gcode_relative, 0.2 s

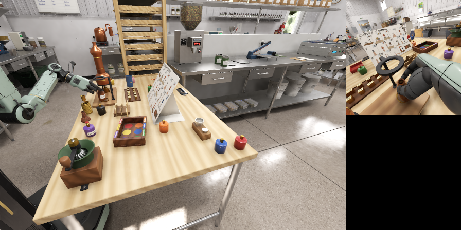R 537 13 111, 72 -14 -68, -20 -98 0, 9, tips 20 36 148, 21 75 150, 8 54 76, -13 52 68. Base. Camera -41 -921 486, 74 42 -52, 50 -87 0

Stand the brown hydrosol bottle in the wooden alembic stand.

G91 G1 X9.1 Y-1.9 Z-0.6 A-0.6 B0.3 C0.0 S0.0
